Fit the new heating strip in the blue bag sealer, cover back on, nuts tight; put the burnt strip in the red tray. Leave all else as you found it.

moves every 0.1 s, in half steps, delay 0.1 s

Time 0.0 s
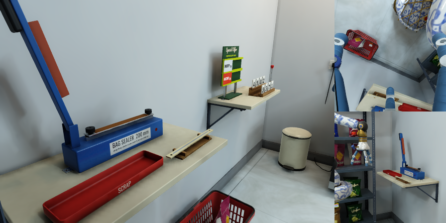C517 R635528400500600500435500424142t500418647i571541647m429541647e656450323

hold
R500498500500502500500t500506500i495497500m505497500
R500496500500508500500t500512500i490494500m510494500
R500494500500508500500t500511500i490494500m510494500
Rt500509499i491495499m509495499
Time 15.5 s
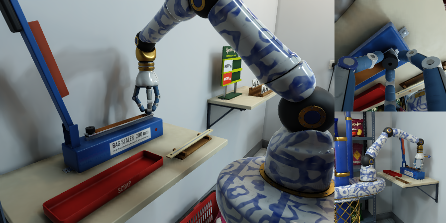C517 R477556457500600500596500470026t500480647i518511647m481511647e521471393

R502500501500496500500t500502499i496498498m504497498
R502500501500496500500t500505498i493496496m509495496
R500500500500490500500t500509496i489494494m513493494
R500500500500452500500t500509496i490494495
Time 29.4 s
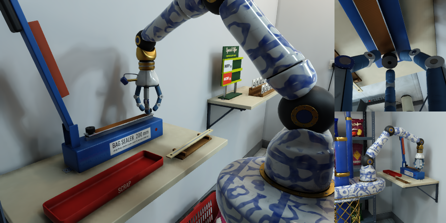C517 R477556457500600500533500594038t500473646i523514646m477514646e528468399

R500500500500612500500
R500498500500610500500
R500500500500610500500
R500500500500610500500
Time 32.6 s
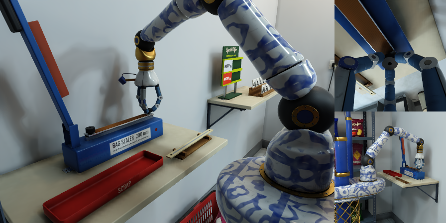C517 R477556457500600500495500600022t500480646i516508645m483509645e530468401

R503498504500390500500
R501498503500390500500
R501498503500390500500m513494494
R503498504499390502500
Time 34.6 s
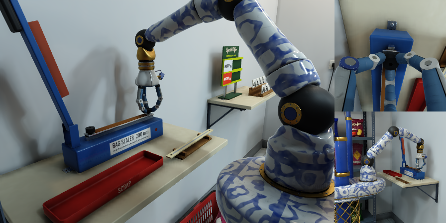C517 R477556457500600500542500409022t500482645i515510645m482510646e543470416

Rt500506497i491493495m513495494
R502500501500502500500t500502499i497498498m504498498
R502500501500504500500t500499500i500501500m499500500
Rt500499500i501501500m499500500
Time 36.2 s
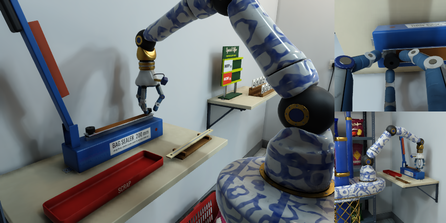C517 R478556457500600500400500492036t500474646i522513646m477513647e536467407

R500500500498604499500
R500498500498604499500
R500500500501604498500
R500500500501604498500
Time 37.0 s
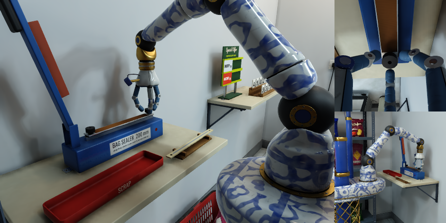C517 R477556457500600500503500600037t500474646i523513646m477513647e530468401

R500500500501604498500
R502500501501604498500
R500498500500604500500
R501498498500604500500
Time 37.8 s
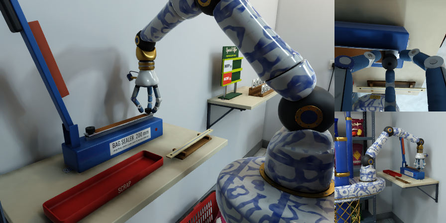C517 R477556457500600500593500538037t500474646i523513646m477513647e525469396

hold
R500498500t500502500i498499500m502499500
R500498500501498498500t500507500i494496500m507496500
R500498500500496500500t500501500i499499500m502499500
Rt500505498i493496497m508496497
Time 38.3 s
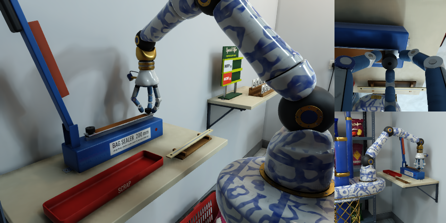C517 R477556457500600500592500539030t500478646i520512646m480511647e525469396

R502500501500498500500t500503500i497499500m503499500
R500500500500498500500t500503501i497498501m504498501
R499500502500496500500t500497501m498501501
R499500502500488500500t500499500m501499499
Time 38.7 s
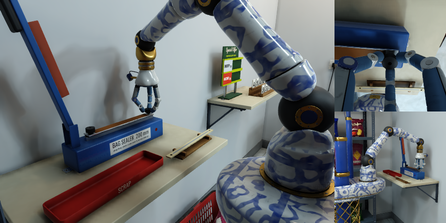C517 R477556457500600500591500541025t500479647i517510646m482510647e525469396

R500500500500452500500t500506498i494497497m508496496
R500500500500414500500t500511496i489494494m514493494
R502500501500398500500t500514494i485491491m518491491
R501498503500394500500
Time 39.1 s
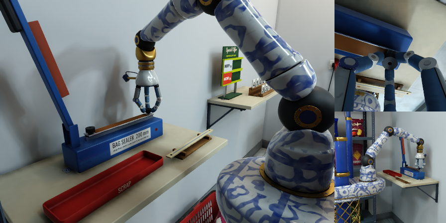C517 R477556457500600500565500576022t500480646i515509646m482508646e527468398

R501498503499392502500t500512495
R501498503499392502500m517493492
R502498501500394500500m517494492
R502498501500394500500
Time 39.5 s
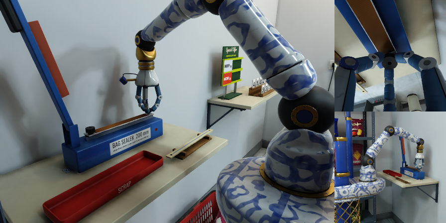C517 R477556457500600500490500600021t500480646i515508646m483507646e530468401

R501498503499392502500
R501498503499392502500
R501496503500392500500
R501494503500394500500
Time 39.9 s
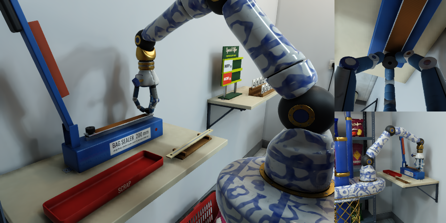C517 R477556457500600500422500562021t500481646i516508646m484508646e534468405

R501494503499394502500
R501494503499394502500
R501494503502394501500
R501494503502394501500i483492491m514492492
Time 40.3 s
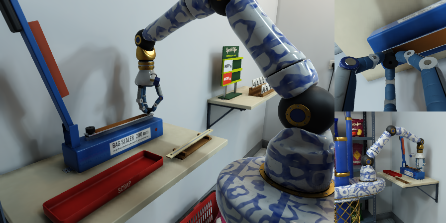C517 R477556457500600499401500487021t500481646i517509646m485509646e537468408

R501494503500392500500
R501494503499392502500
R501494503499392502500
R501492503500392500500
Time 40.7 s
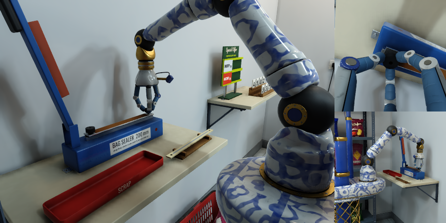C517 R477556457500600500441500419021t500482646i516510646m484509646e540468412

R501492503502392501500
R502498501500400500500
R502498501500438500500
R502496501
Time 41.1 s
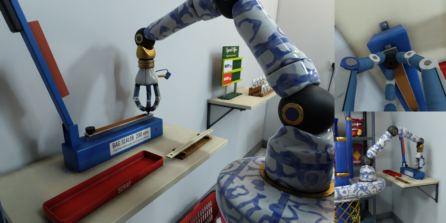C517 R477555457500600500511500401021t500482646i516510646m483509646e542469415

R502496501t501510495i484491491m516491491
hold
R502500501500500500500
hold
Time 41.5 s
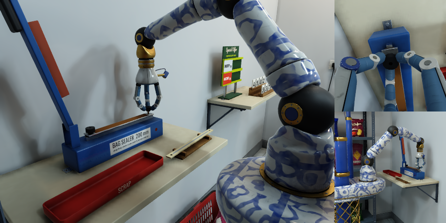C517 R477554457500600500515500401021t500482646i516510646m483509646e543469415

hold
R500484496500504500500
R502472487500506500500
R501484456500512500500t501508496i487493493m514494493
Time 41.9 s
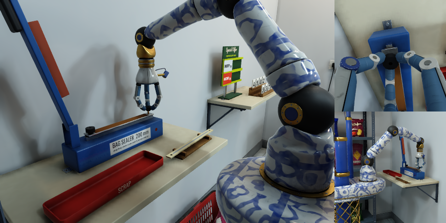C517 R477552457500600500514500401021t500482646i516510646m483509646e543468413

R502506428500522500500t501506497i489495495m512496495
R502524412500526500500t501507497
R503536410498526499500t501508497i488495494m512495495
R503546415498526499500t501509496i486494493m514494493
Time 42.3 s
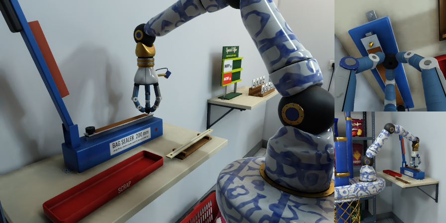C517 R478556439500600500496500400022t500481646i516510646m483509646e545462404

R502554421498524499500t501510495i485493492m516492492
R502564428500522500500t501510495i484492491
R502568436500522500500t501510495m516492491
R500564458t501510495
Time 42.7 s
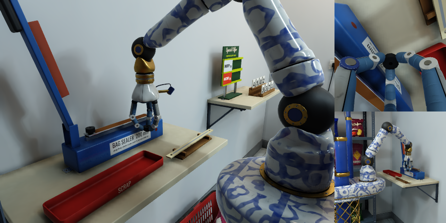C517 R478567424500600500480500402021t500482645i516510646m483509646e542461400

R501558480
R501544494
R501530498500500500500
R500514500t501506498i489495495m511495495
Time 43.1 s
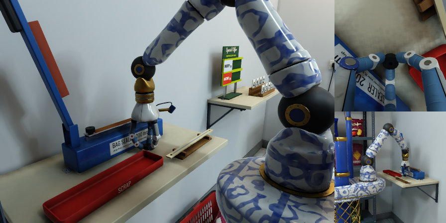C517 R478579420500600500477500403021t500482645i516510646m484509646e537464402

Rt501506498
Rt501507497i486494493m513494494
Rt501509496i485493492m514494493
Rt501508497i488495495m512495495
Rt500502499i496498498m504498498
Rt500499500i501500500m499500500
Rt500498500i501501500m499501500
Rt500498500i501501500m498501500
Rt500498500i502501500m498501500
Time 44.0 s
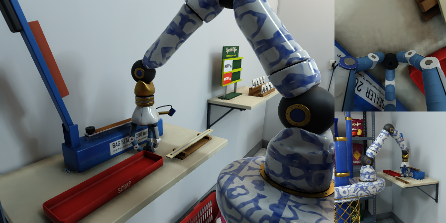C517 R478580420500600500477500403026t500479646i518511646m482510646e537464402

Rt500494500i505503500m495503500
Ri506503500m495503500
Rt500495501
Rm498502501
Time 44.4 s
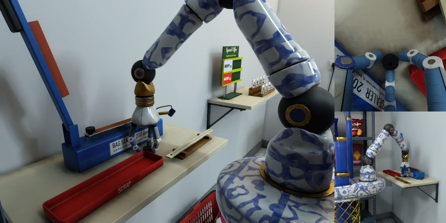C517 R478580420500600500477500403037t500473646i523513646m477513646e537464402

R502496501
R502480501
R498460499500506500500
R484436492498526499500
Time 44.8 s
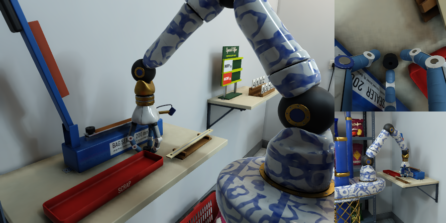C517 R478577420500600500476500403040t500472647i524514646m476514647e539463401

R469422485497550501500
R458428482495570502500
R449440482491582505500
R441454485489586504500
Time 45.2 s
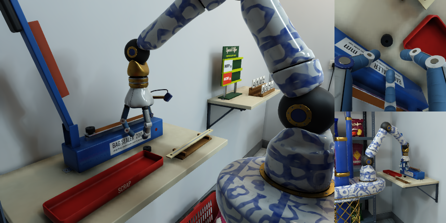C517 R471562417498600498439497421040t500472647i524514646m476514647e539460395

R438462486488588501500
R437470488488588501500
R436474489487588498500
R435476491486586498500
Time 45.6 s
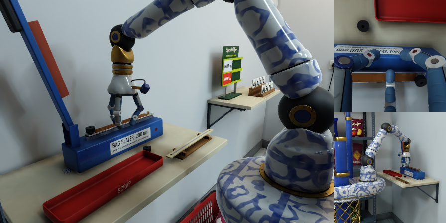C517 R457554414493599492403492475040t500472647i524514646m476514647e532464394

R433480492486586498500
R435482491488584497500
R442484492492578494500
R454486494495560493500
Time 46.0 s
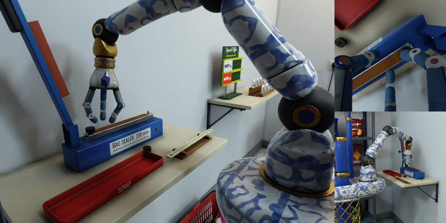C517 R443549412490599488408496538040t500472647i524514646m476514647e522470393

R469490494495542496500
R486496498498522499500
hold
hold
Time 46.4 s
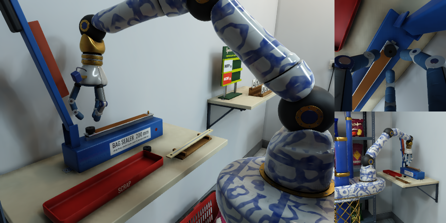C517 R437548411490599488421499561040t500472647i524514646m476514647e519472392

hold
R500516496t500501500i499500501
R499534493
R497540492
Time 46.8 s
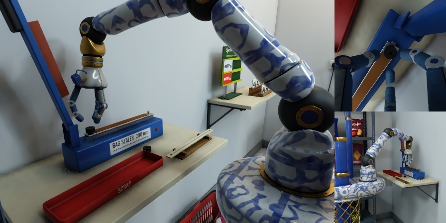C517 R437551411490599488421499561039t500473647i524514647m476514647e519472392

R496536494
R499522497
hold
hold
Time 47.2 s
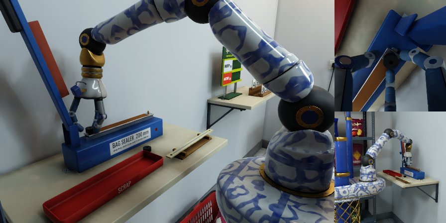C517 R437556410490599488421499561038t500473647i523514647m476514647e518473392

R500498500
Rt500503500i497498500m503498500
Rt500509500i495497500m508495500
Rt500505500m505497500
R500500500500498500500t500505500i495497500m505497500
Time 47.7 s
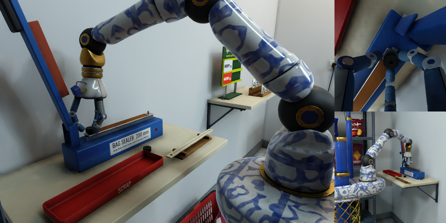C517 R437556410490599488421499561027t500479647i520512647m481511647e518473392

Rt500504500i495497500m504497500
R502500501500498500500t500508497i491494495m510494495
R502500501500496500500t500513493i484490490m517490490
R500500500502496501500t500516491i479488486m521488486
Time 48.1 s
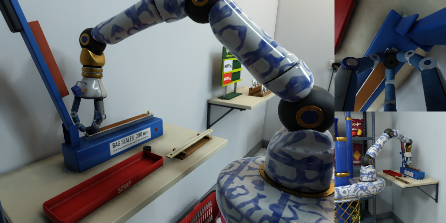C517 R437557410490599488419499559021t500482646i517510646m484509646e518473392

R500498500501490503500i478488487
R500496500504452506500i479488487m520490488
R500496500508412511500
R500496500511394514500t500513494i482488489m518493490
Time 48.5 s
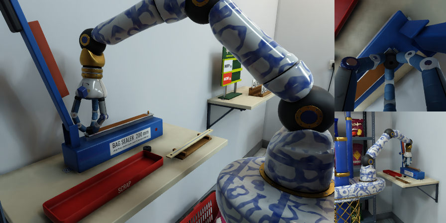C517 R437557410490599488404494528021t500483645i517511646m484508646e518474394

R500496500511392514500t500515493i480486487m521492488
R502496501511392514500t500516492i478485485m524490486
R502498501511390514500
R501498498511390514500i478484485m524490485
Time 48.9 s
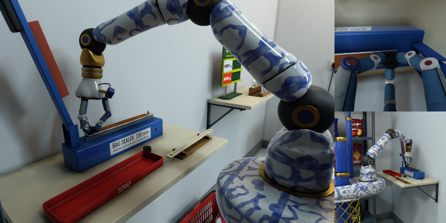C517 R437557410490599488416486448020t500484645i516512646m483508646e520475399

R501496498511392514500m525490484
R501496498511390514500
R503496499511390514500
R503496499509390513500i481483487m527491484
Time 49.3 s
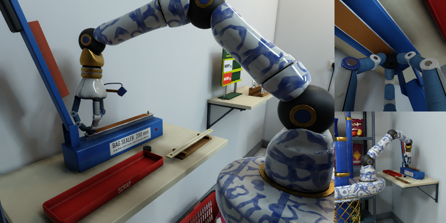C517 R437557410490599489493488401020t500484645i514512645m482508647e521476404

R503498499509390513500
R504498497510392516500
R505498498510390516500i482483488m528492483
R504498500509388513500
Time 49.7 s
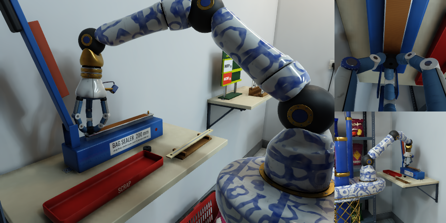C517 R436557410490599489561497421020t500483646i514511644m482507647e522478409

R504498500509398513500i484484489
R504498500505436509500
hold
Rt500518490i484486490m528494483
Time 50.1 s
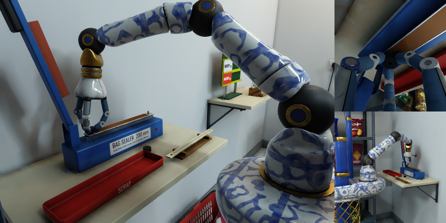C517 R436557410490599489591504459020t500482646i515509644m483507647e522480412

hold
Rt500514493i487489493m520492488
Rt500505498i495496498m508498497
Rt500499500i500500501m499500500
R504498502500504500500t500499500i501501500m499501500
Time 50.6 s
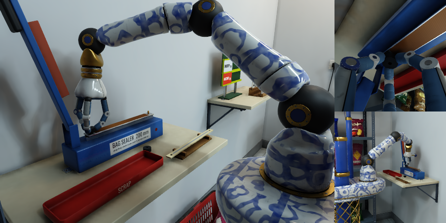C517 R437556410490599489591504459022t500480647i515509644m482507647e523480412

R504498502498514499500t500499499i502501500m499501499
R502500501494546495500t500499499m499502499
R502500501492578489500t500496499i505503500m496504499
R500500500490594489500t500495500i505503501m496505499
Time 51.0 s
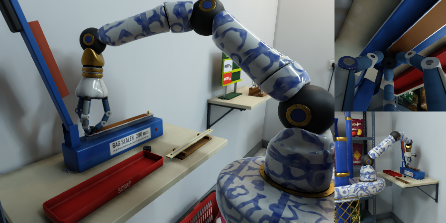C517 R437556410490599488579501439027t500478646i517510645m479509647e523479410

R501500498490598489500i505502502
R501498498491598487500m499502500
R498498499491598487500i502501501
R500500500490598489500
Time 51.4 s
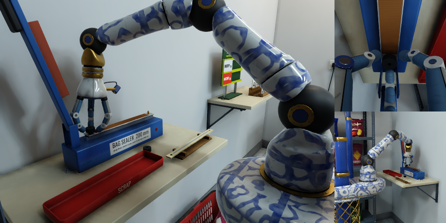C517 R437556410490599488517490402037t500473646i522513646m476513646e521477405

R502500501490598489500m501500500
R500500500490596489500
R498498499490596489500
R500498500491598487500
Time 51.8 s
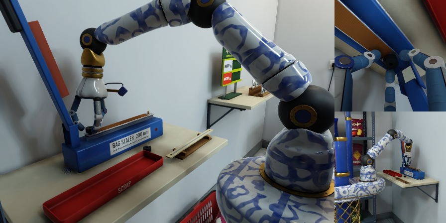C517 R437556410490599488446484417037t500473646i523513646m477513646e520475401

R501500498491598487500
R501500498490598489500
R500500500490596489500
R500500500490596489500
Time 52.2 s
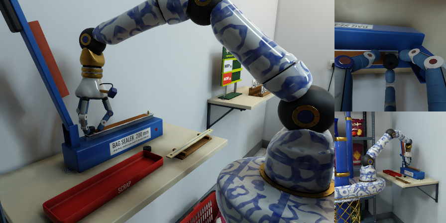C517 R437556410490599488404487476037t500473646i523513646m477513646e519474396

R500500500490598489500
R500498500490598489500
R500500500490592489500
R500500500495556493500
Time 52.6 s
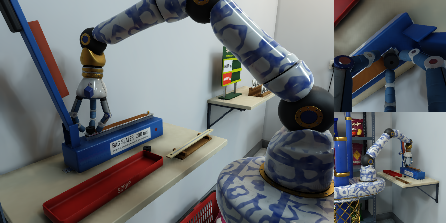C517 R437556410490599488412496547037t500473646i523513646m477513646e518473392

hold
R502500501500502500500
R500500500
Rt500502500i498499500m502499500
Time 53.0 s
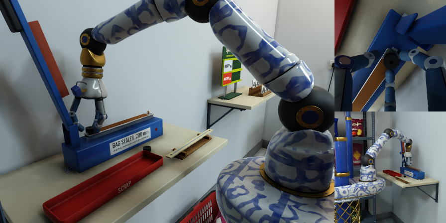C517 R437556410490599488421499561037t500473646i523513646m477513646e518473392

Rt500508500i493496500m507496500
R499500502500498500500t500502500i499499500m501499500
Rt500506498i492495497m508495497
R499498502500498500500t500503500i500499500m503499500
R500498500i501500501m503499501
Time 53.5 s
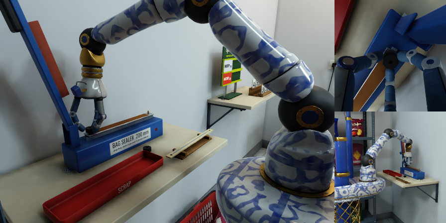C517 R437556410490599488420499560026t500479646i519511646m482510645e517473392

R500498500500496500500t500499501i499500500m499501501
R500500500t500505497i491495496m507496496
R500500500501488503500t500510495i485492493m513493493
R502500501505452507500t500508496i489494495m510494495
